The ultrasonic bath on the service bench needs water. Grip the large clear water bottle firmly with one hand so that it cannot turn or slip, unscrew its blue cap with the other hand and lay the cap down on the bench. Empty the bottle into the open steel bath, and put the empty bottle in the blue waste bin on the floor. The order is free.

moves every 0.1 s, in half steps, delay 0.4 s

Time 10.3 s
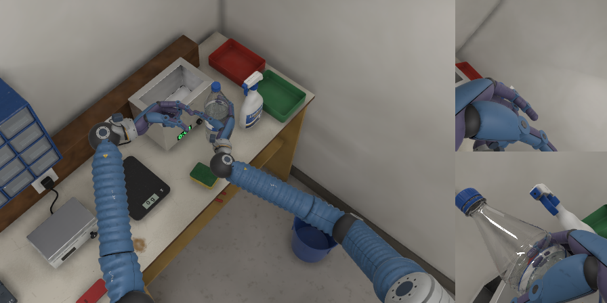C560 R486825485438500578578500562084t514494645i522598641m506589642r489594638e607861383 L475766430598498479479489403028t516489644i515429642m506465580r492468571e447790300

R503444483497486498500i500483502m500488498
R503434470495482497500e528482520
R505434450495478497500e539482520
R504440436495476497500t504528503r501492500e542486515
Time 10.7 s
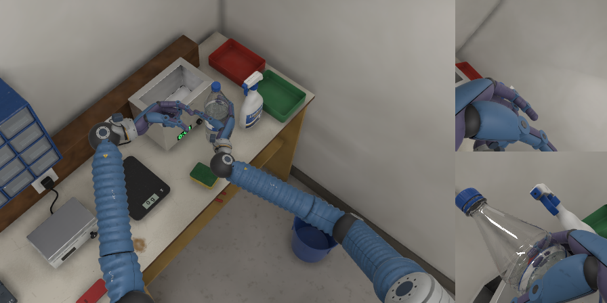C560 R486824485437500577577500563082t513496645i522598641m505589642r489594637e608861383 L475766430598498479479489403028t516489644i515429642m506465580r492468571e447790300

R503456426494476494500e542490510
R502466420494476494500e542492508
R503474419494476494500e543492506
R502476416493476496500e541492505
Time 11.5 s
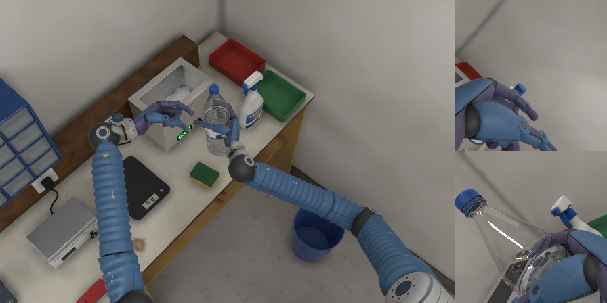C560 R486808462417507555556504583080t513499646i522598642m505589642r489594637e623858387 L475766430598498479479489403028t516489644i515429642m506465580r492468571e447790300

R501478418494478494500e528484511
R500478419496478495500e525484512
R499482428496478495500e523484513
R500482440496482495500e516486512
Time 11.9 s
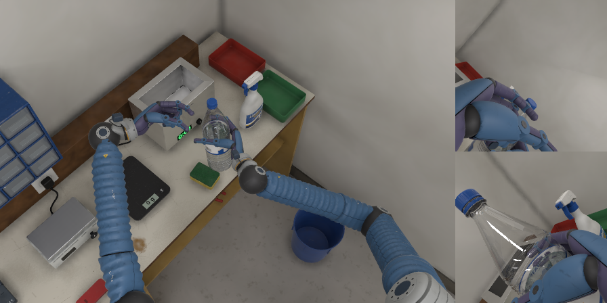C560 R486805444409511540541507591080t513499646i522598642m505589642r489594637e630856387 L475766430598498479479489403028t516489644i515429642m506465580r492468571e447790300

R501484454496486495500e512486511
R501486466498490496500e508488509
R499490481t503525502i501482501m501487497e505492507
R500492491
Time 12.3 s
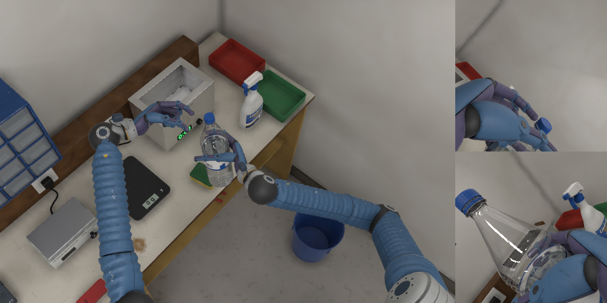C560 R486802427404513526527510596080t513499646i522598642m505589642r489594637e635854389 L475766430598498479479489403028t516489644i515429642m506465580r492468571e447790300

hold
R501494498500500496500
Ri500484502m500488498
hold
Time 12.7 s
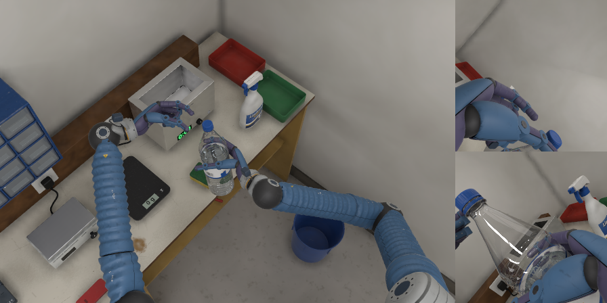C560 R485801420403514518520512597081t513498646i522598642m505589642r489594637e637853389 L475766430598498479479489403028t516489644i515429642m506465580r492468571e447790300

L508498493
R500492496500500496500 L522500490e497500498
L535504488e488500489
L540504486e488502489
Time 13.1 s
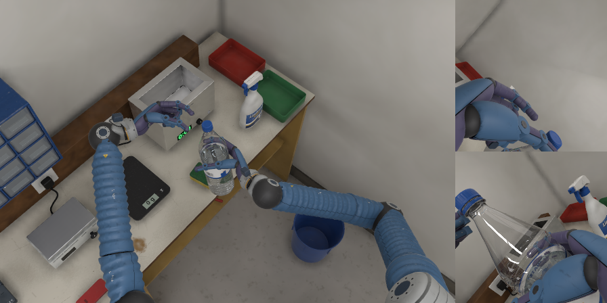C560 R485801420403515518520511597083t513496645i523597641m506589642r489594637e637853390 L475766430598498479479489403028t516489644i515429642m506465580r492468571e447790300

L542504487e497512494
R502492497 L544500488
L539500488t499497500i500502500
Rt504527503i500482502 L532496488t499496501i500504500m500501499r500500498
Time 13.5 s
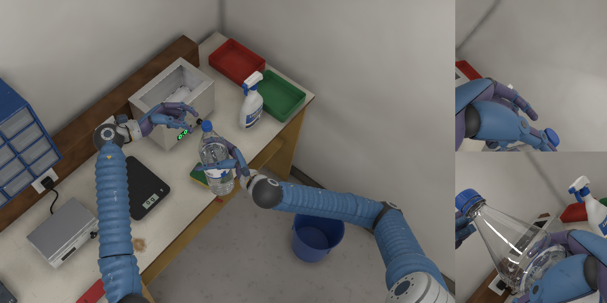C560 R485801420403516518520511597083t513496645i523598642m505589642r489594637e637852390 L479767429598498479479489403028t516489644i515429642m506465580r492468571e445791298

L521494491t499499500i500501500m500501501r500501500
Lt499498500i500501500
L503496495t499496500i500502499m501501498r500500498
Lm501501496r500500496
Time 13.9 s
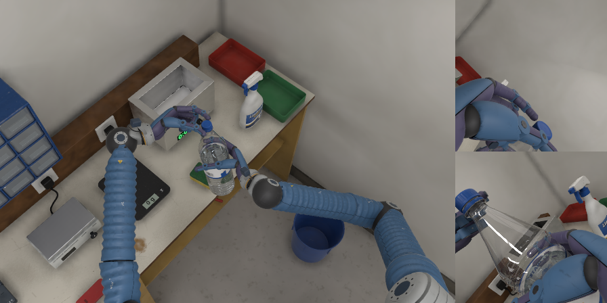C560 R485801420403516518520511597083t513496645i523598642m505589642r489594637e637853390 L487768427598498479479489403027t516489644i515430642m506465580r492468571e443794295

Li500502500m500500496r500500496
Lt499493501i500505500m500501496r500499497
hold
Lt500493501i501506499r500499500
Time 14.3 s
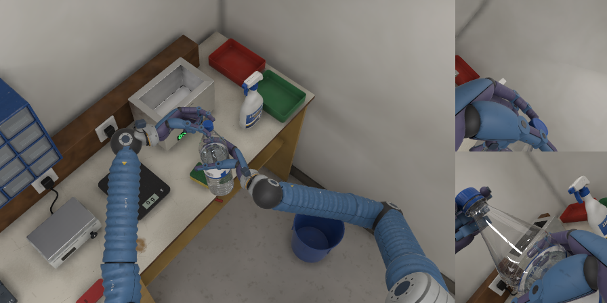C560 R485801420403515518520511597081t514498646i522598642m506589642r489594638e637853390 L490768426598498479479489403024t516488644i515433642m506464579r492469570e443795294

Lt499493500i501507498
Lt499492500i501508498
Lt499491500i501509497r500500499
Lt500489500i501511497m501501498
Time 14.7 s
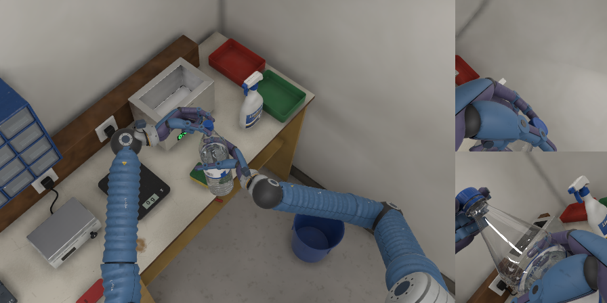C560 R486801420403515519520512597081t514498646i522598642m506589642r489594638e637853390 L490768426598498479479489403019t516483645i515435642m506464576r492468566e443795294

Lt500489500i501512496m501501497
Lt500488500i501513496r500499499
Rt502524503 Lt499487500i501514496m500501497
Lt499486500i501515495r500500499
Lt500485500i502516495m500501497r500500499
Lt500484500i502517494
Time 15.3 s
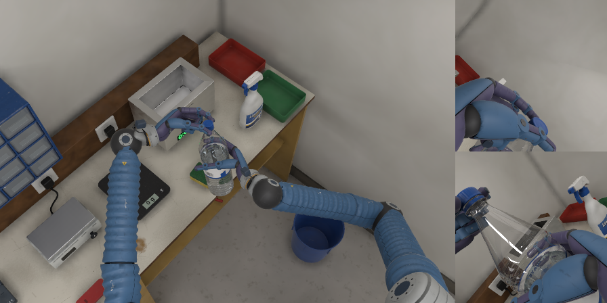C560 R486801420403515519520512597081t515498646i522598642m506589642r489594638e637853390 L490768426598498479479489403018t516482645i515435642m507464576r492468565e443795294

Lt500483500i502518494m501501497r500500499
Lt500482500i502519493
Lt500481500i502520493m500501497r500499499
Lt500480499i502521492m500500496r500499499
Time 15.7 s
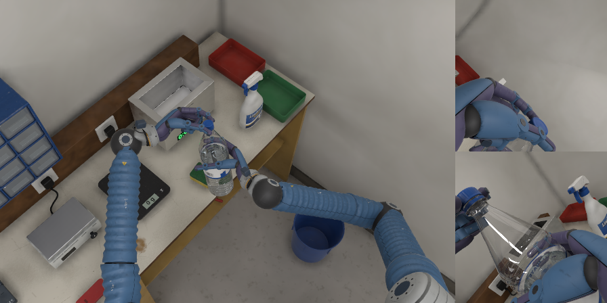C560 R485801420403515519520512597080t515499646i522598642m506589642r489594638e637853390 L490768426598498479479489403017t516482645i515435642m506464575r492467563e442795294

Lt500480499i502523491r500499499
Rt501523502 L503494495500498500500t501479499r500500499
L503494495497494501500t501477499i502525490m501501497
L501496494496488502500
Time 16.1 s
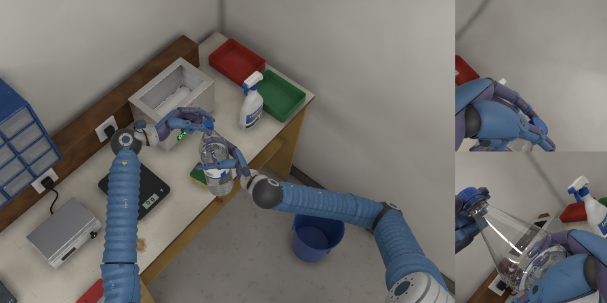C560 R486801420403515519521512597080t515498646i522598642m506589642r489594638e637853390 L490768426598498479479489403016t516480645i516435642m506464574r491467562e442795294

L500496491498482503500t501475499i503526489r499499499
L500496491498478503500t501474499i504527489m500500497r499499498
L502494492496476502500t501474498i504528488
L502494492495474504500t501474498i503530487m500500496
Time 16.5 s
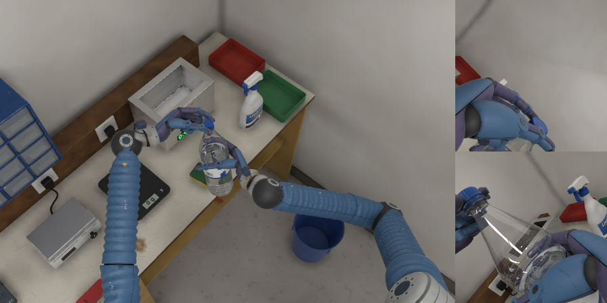C560 R486801420403515519521512597082t514496646i522598642m506589642r489594638e637853390 L490768426598498482481488402016t516480645i515435642m506463572r491466561e441796293

L502494492497474505500t502473498i503531486
L502496492497474505500
L502496492495472504500t503472498m501500497r500499499
Rt500524503 L502496492494468506500
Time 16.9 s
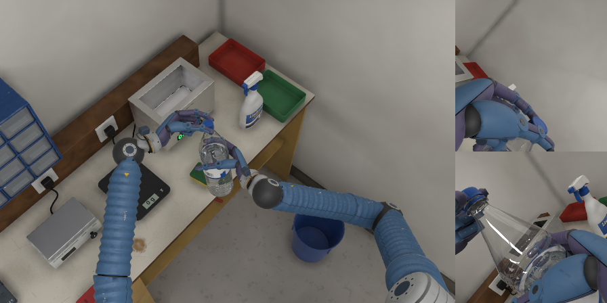C560 R485801420403515518520512597083t514496645i522598642m505589642r489594638e637853390 L490768426600500496496486401014t515478645i515435642m506463571r491465559e435797285

L505494491494466506500
L505494491494466506500e456402461
L504496493494466506500e460370466
L506496494494468506500e472338477
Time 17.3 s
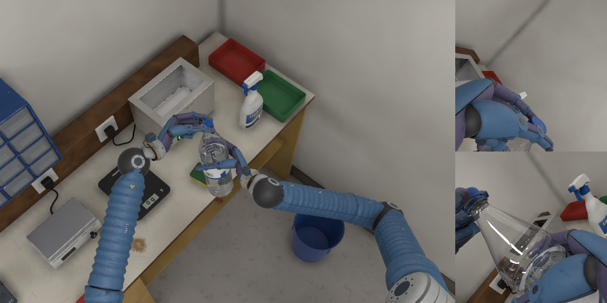C560 R485801420403515517519513597083t514496645i522598642m505588643r489594638e637853390 L490768426599503515515484402013t515476646i513434643m506463570r490465559e428795276

L514496496497476505500e493318496
L511496497497484505500e513310505
L503496495496486502500e532312513
Rt499523502i502482502 L507504495495488501500e555316524
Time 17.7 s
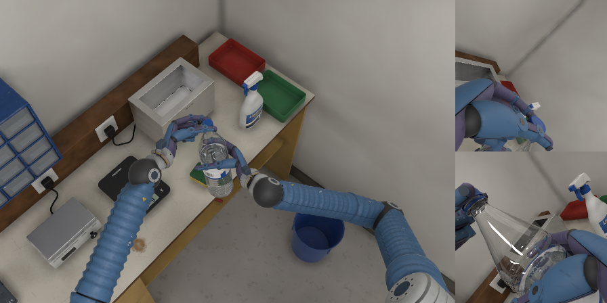C560 R485801420403515517519513597080t515498646i521597642m505588643r489593638e638852390 L491768427593507537538482409012t515474646i513433643m506462570r491464558e419777268

L506494497495488504500t501475497m500500497r500500499e579314536
L501494494494484506500e597322537
L498494492494476506500
L501494494494472506500e613368539
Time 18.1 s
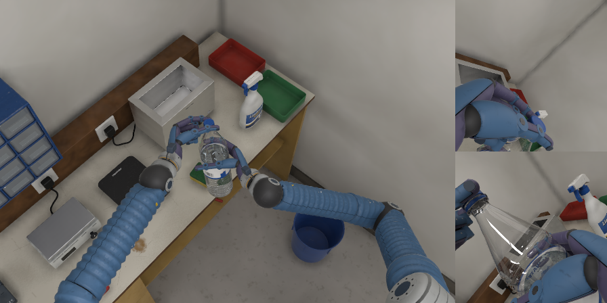C560 R486802420403515518520513597081t514498646i521597642m505588643r489593638e638853390 L492768427587508549550481415012t515475646i513433643m506462570r491464558e419740266

L504494498494474506500e595408536
L504496498494478503500i506534485
Le545470521
Li503535483
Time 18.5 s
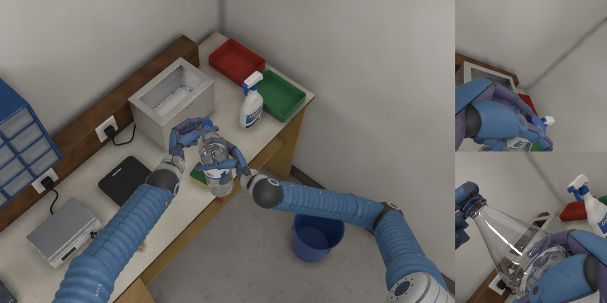C560 R485801420403515518520513597083t512495645i522598642m505588643r489594638e637853390 L491768426580511559559481422013t514476646i513434643m506462570r491464557e437702271

Rt503525503m500489498 L500496500499498502500i498532484m501501497
hold
hold
L502496497
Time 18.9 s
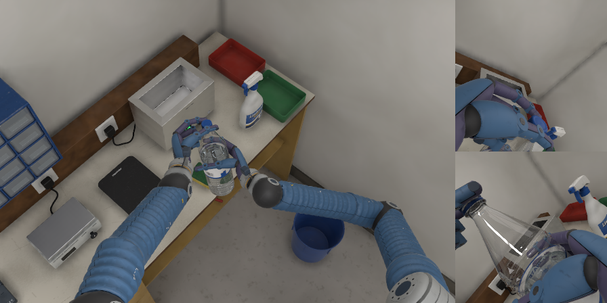C560 R485801420403516518520512597083t512495645i523598642m505588643r489594638e636852390 L490768426571514569571480432013t516476646i521435643m506462569r491464557e452686275

Lt502472497
hold
hold
hold
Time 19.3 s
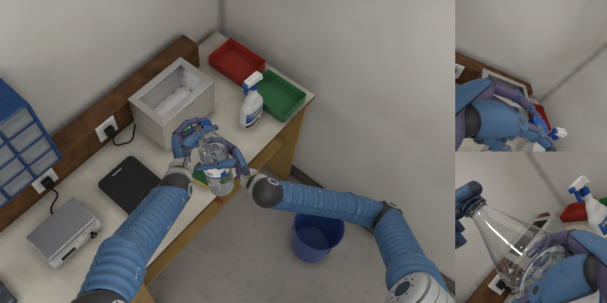C560 R485801420403516518520512597082t513496645i523598642m505588643r489594638e637852391 L490768426570515570571480433013t516477646i520435643m507462568r491464557e454686275

L504494498t501485500i498519493m500500499
Lt500499500i500502499
Lt500501500i501500500m500500499
Li502500500
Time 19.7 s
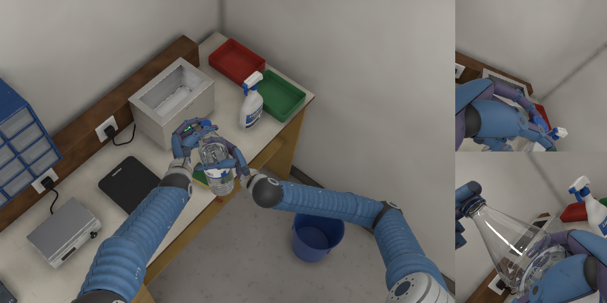C560 R485801420403516518520512597082t513496645i523598642m505588643r489594638e637852391 L490768426570515570571480433014t517477645i520435643m507462568r491464557e454686275

Lt499500500i501500500
Lt499500500i500499500
Lt500503500i501496499
Lt499508499i498495499m500503504r500502505
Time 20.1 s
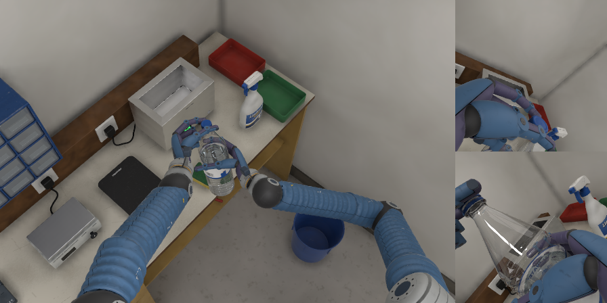C560 R485801420403516518520512597082t513496645i523598642m505588643r489594638e637852390 L490768426570515570571480433017t517479645i520433643m506462568r491464557e454685275

Lt499509499i496497499m500501504r501504508
Lt498508499i496500500m500504506r501504508
Rt505525503r500493500 Lt498502499i497501500m500503506r500501507
Lt499499500m500502505r500500505
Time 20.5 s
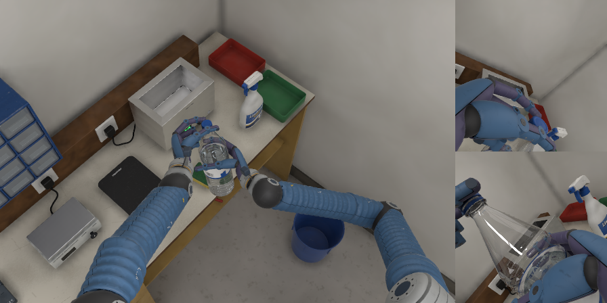C560 R485801420403516518520512597082t513496645i523598642m505588643r489594638e637853390 L490768426570515570571480433019t516481645i521431643m506463568r491464557e454686275

L499484495500502504500m501501504r500500503e488510498
L494456490500508512500m501500503
L488438484500512521500
L487440479500514528500m500500503
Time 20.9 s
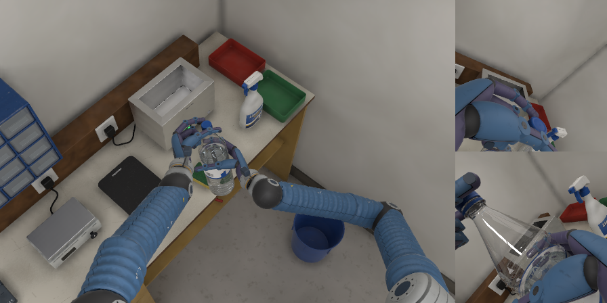C560 R485801420403516518520511597082t513496645i523597642m505588643r489594638e637853390 L490768427570515570571481433029t516491644i516428643m506466574r491468567e454686275

R502492497502500497500 L491450476500516532500m500500503
R502494497507498495500 L492462474499518534500
R501496498515496495500 L490468473499518534500m500500503
R501496498519496495500 L490472473499518534500
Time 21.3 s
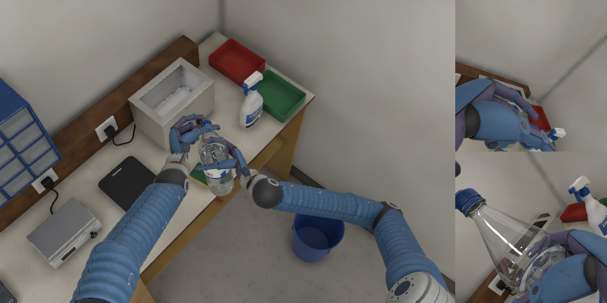C560 R485801420403516518520511597081t514497646i523597642m505588643r489594638e637853390 L489762425572521566569486429027t516490644i515429643m507466576r491468570e451684270

R502496497522496494500 L493476473499518534500m500500503
R500496496523496492500 L497478473499518534500
R500496496523496492500e519490506 L497480473499518534500
R502496497524496495500e520490505 L496482475499518534500
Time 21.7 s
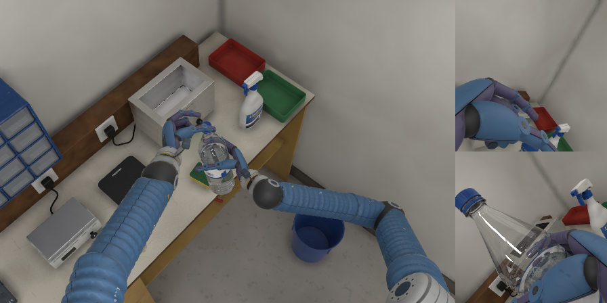C560 R485801420403516518519506598081t514497646i523597642m505588643r489593638e638852390 L487755420572539557562502421027t516489644i515429643m506466577r491468570e448681262

R502496497524496495500e522488506 L496484475499518534500m500500502
R502496497522496494500t501524502e519486506 L497484477499520534500
R502494497520496493500e518488505 L500484479499520534500
R502496497517498494500e513490505 L499490481499518534500
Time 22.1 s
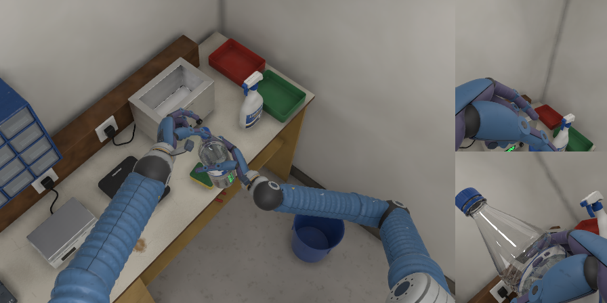C560 R485802420403516518516490598081t515497646i523597642m505588643r489593638e642851391 L485752415567557548549515414027t516489644i515429643m506465578r491468570e440685255

R502494497512498495500e509492505 L504490484499518534500
Re506494506 L506494490499518534500
R502492497504500498500t501527504m500491498r500495500e501494505 L507498492499518534500
Re501494505 L506502494498518531500
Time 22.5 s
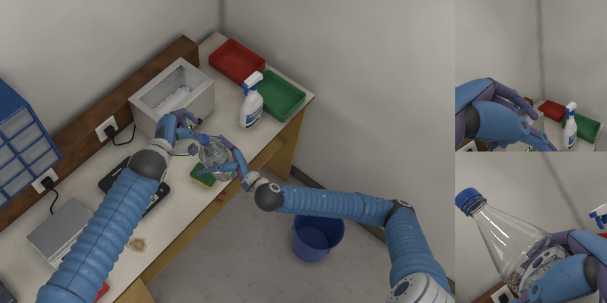C560 R485803420403516517513475596084t515494645i522597642m505588643r489593638e646849391 L483750410556573539532524408028t516489644i515429643m506465578r491468570e429697251

Re501494505 L505502496499516530500
Rt501525502m500490498r500494499e501496505 L504502498500514528500
R500492496504500498500e501496505 L504500498501512523500
Re501494505 L505498496499510518500
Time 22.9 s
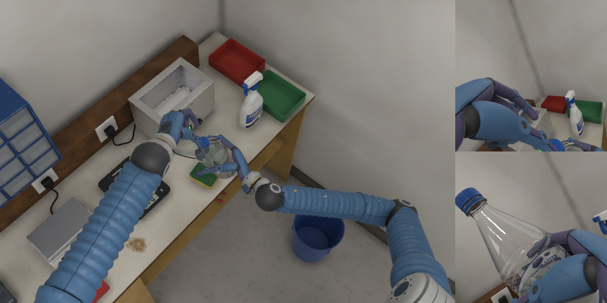C560 R486803420403516517512470595084t515494645i522597642m505588643r489593638e647849391 L484751408540586532513530405028t516489644i515429643m506465578r491468570e428699252

Rt501527504i501483501m501491498e501494505 L503498495498506512500
Re501494505
Re501494505
Rt501525502m500490498r501493500e501494507 L500496496
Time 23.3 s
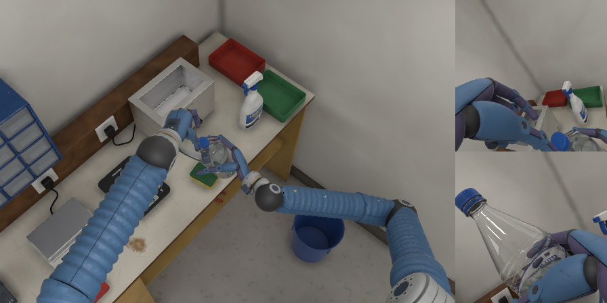C560 R486803420403515517512470595085t514493644i522597642m505588643r488593638e647849391 L483752408526592528497530405028t516489644i515429643m506465578r491468570e429699254

Re501494507
Re501494505
Rt501527504r501495500e501492505
Re501494505 L502498497
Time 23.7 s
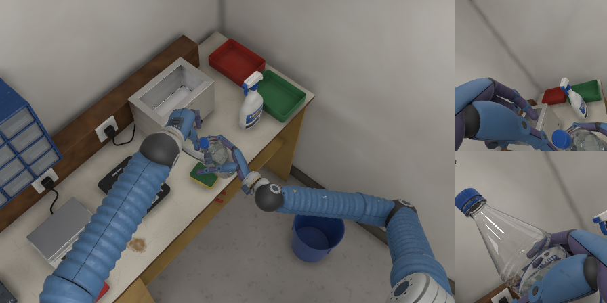C560 R486803420403515517512469594081t514497646i522596642m505588643r488593638e647849390 L483752408521594527492529404028t516489644i515429643m506465578r491468570e430699255

Re501494505 L504510500502500501500
Rt501525503r500494499e501494505 L507522504
Re501494505 L509530508
R501494498e501494505 L511536509
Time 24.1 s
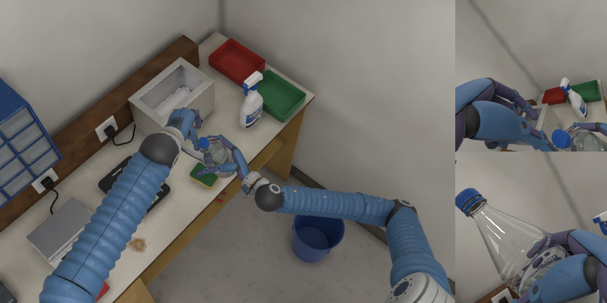C560 R486802420403515517512469594084t513494645i522597642m505588643r489593638e647849391 L483752408521594527493529404028t516489644i515429643m506465578r491468570e430699255

Re501494505 L511536509
Re501494507 L509534508i500502500
Re501494507 L509530505t499501500i500501500
Re501494505 L507522504t499497500i500505499m501501500r500500499
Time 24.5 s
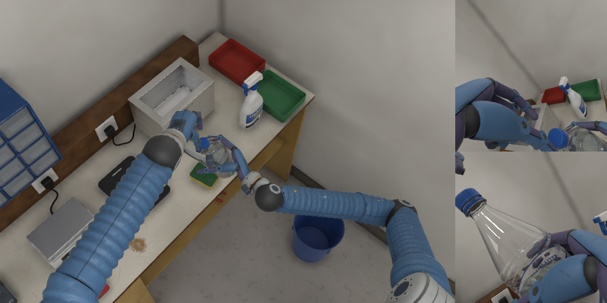C560 R486803420403515517512469594079t513498646i522596642m505588643r489593638e647849391 L484757410521594527492529405028t516489644i515429643m506465578r491468570e431699257

Re501494505 L504510500t499500500i500501500m501501502r500500501
Re501494505 Lt499497500r500500501
Re501494505 Li500502499m500500501r500500499
R500492496e501492507 Lt498500500i499501500m500500502r500501500
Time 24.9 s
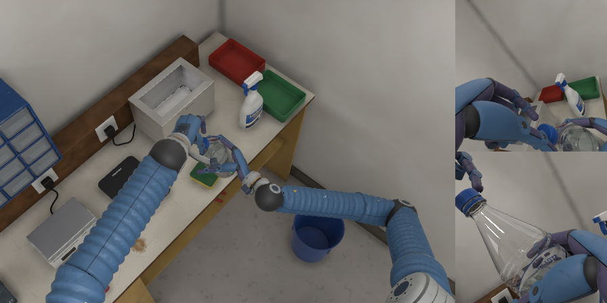C560 R486803420403515517512470594081t513497646i522596642m505588643r489593638e647849391 L486765412521594527492529405027t516489644i515430643m506465578r491468570e432701261

Re501494505 Lt498498500i500504500r500500501
Re501494505 Lt498496500i500504501m500501502r500500501
Re501494505 Li500505500
Re503494506 Lt499496500i500505500
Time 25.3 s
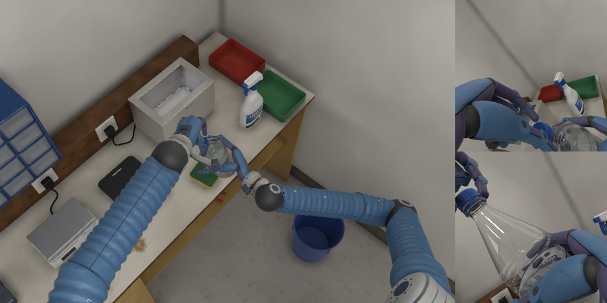C560 R486803420403515517512469594081t513497646i522596642m505588643r489593638e647849391 L487767413521594527492529405025t517488645i515432642m507465579r491468570e432701262

Re501494505 Lt499501500i500506500
Re501494505 Lt499496500i501505498m500501501r500500499
Re501494505 Lt499490501i501509496m500501497r500500496
Re503494506 L500496496500498500500t499485501i501511496m500500496
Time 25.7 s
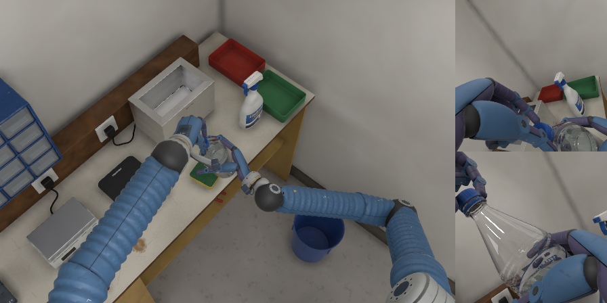C560 R485803420403515517512469594081t513497646i522596642m505588643r489593638e647849391 L487767413521594527492529405021t516487645i515437643m506465579r491469571e432701262

Re503494506 L502496497496480495500m501500496r500500496
R502492497e501494505 L502496497491460488500t499492500i500506498m501500496r500499496e566420514
Re501494505 L503494495487446486500i501507498e553444516
Re501494505 L501496494487440483500m500500496r500499497e516496521
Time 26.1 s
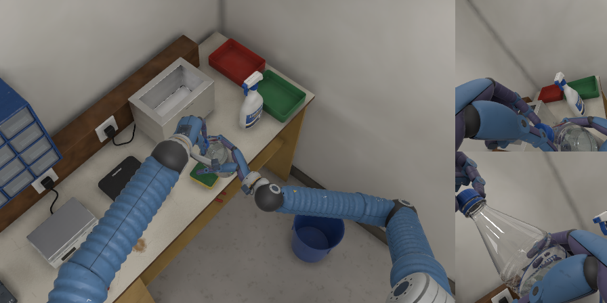C560 R485803420403515517512469594081t513497646i522596642m505588643r489593638e647849391 L487767413521594527492529405019t516486645i515440642m506465578r491469569e432701262

Rt503525503i500483502r501493500e501494505 L498498496487438483500t500490501i501510497r500499497e503518527
Re501494505 L495498497484428479500t500488501i501513495m500500496r500499497
Re501494505 L500496496481414477500t501486501i501515495m500500496r500499497
Re503494506 L505494496479406476500t500485501i501516494r500499497
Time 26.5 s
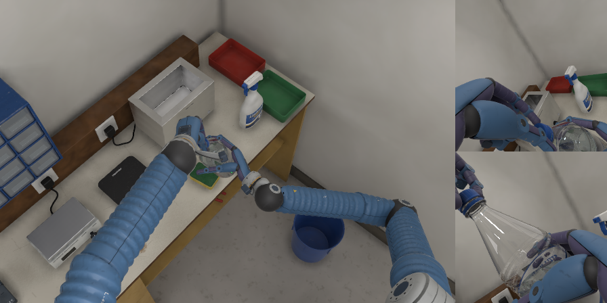C560 R486803420403515517512469594081t513497646i522596642m505588643r488593638e647849391 L487767413521594527518523404018t516484644i515439642m507464575r491468564e442688263

Re503494506 L507494495479406476500t500484501i501517494m501500496r500498498
Re501494505 L503496495478406474500
Re501494507 L500498496478406474500t501485500m500499496e552516571
Re501492507 L500498496478404474500e511566578
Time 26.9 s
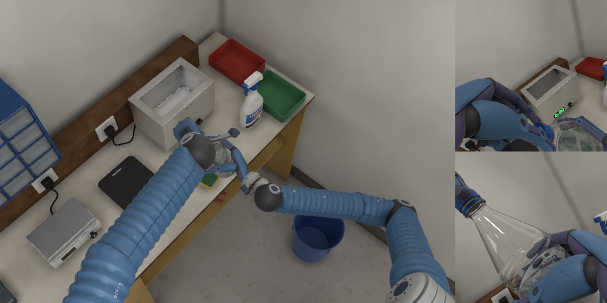C560 R485803420403515517512469594082t513495645i522596643m505587643r489593638e647849391 L486767413522594527566506425017t516483645i516439642m506463572r491466560e447686268

Re503492506 L500498496476406473500e478614584
Re503492506 L500498496477406471500m501501498e467642587
Re503492506 L501498494477406471500e480644583
Re503492506 L504498493476406473500
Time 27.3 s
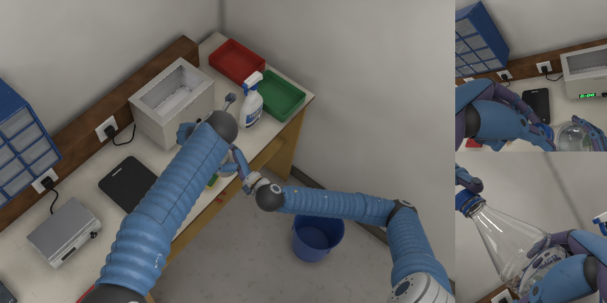C560 R486802420403515517512469594083t513495645i522597643m505587643r489593638e647849391 L487767413521594528597483485016t516482645i515439642m507463569r491465558e460683279

Re503490506 L506498494477406471500e525568558
Re502490508 L507494495479406472500
Re502492508 L501496494479406472500
Re500492509 L500496496479408472500t498485501
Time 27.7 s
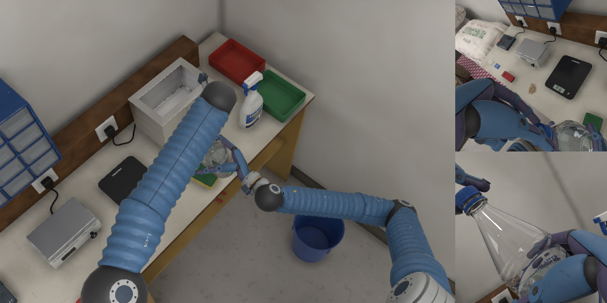C560 R485803420403515517512469594083t514495645i522597643m505587643r489593638e647849390 L486767413521594528578467553017t517483645i515439642m507462567r491465558e454707294

Re502492508 L498496496480406470500
Re502490508 L499496495480406470500
Re502490508 L500494496479406472500
Re503492506 L501494494479408472500t499487500i502515495
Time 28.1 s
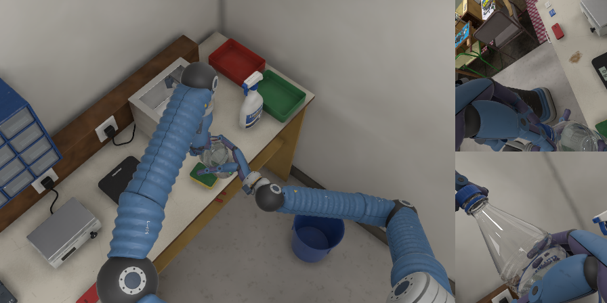C560 R486803420403514517512469594082t514495645i521597643m505587643r489592638e647849390 L487766413520594528510470595017t517483645i515440642m507462567r491465558e456719302

Re503492506 L501494494480406470500t499490500i502512496
Re503492506 L500494496480406470500t499488500i502514495
Rt499526503i502483501r500495499e503492506 L499492495482408471500t499485500i501515494
Re503494506 L499492495484420475500t499484501i501516494
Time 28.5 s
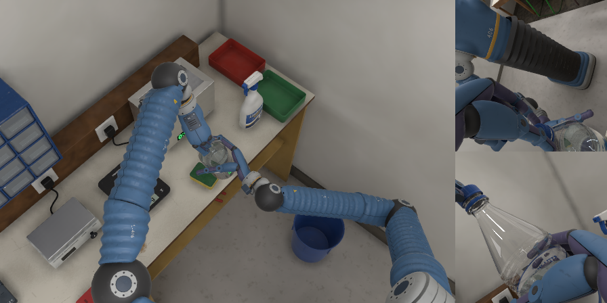C560 R486803420403515517512470595082t515495645i521597643m505587643r489592638e647849391 L486766413520594527450486585017t516483645i515440642m507463567r491465558e451724300

Re503494506 L499494495489436480500
Re501494505 L502496497494462487500
Re501494505 L502494497499484495500t499487500i502514495
Re501494505 Lt499492500i502509497m500500498
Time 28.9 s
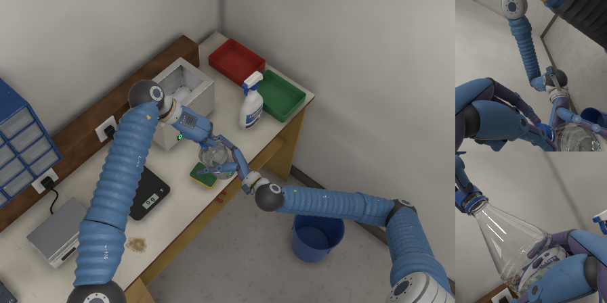C560 R486803420403515517512470595081t515496646i521597643m505587643r489592638e647849391 L487766412520594526407510534017t516483645i515440642m507463567r491465558e439727289

Rt499525502r501494499e501494505 Lt498495500i501506498
Re501494505 Lm500500499
Re501494505 Lt499494500i501506498
Re501494505 L500496496
